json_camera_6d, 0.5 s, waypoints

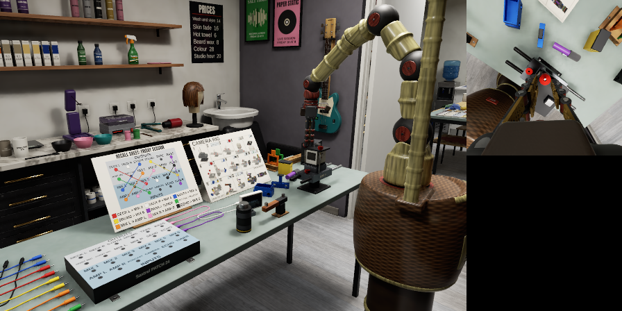R 367 -69 1673, 0 96 28, 11 -27 96, 29. Base. Camera 629, -1 -96 -27
{"arm": {"position": [0.367, -0.069, 1.673], "rotation": [-0.994, -0.032, 0.102, 0.107, -0.275, 0.956], "gripper": 0.029}, "base": [0.000, 0.000, 0.000]}

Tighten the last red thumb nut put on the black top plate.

{"arm": {"position": [0.362, -0.067, 1.676], "rotation": [-0.994, -0.024, 0.107, 0.109, -0.270, 0.957], "gripper": 0.029}, "base": [0.000, 0.000, 0.000]}
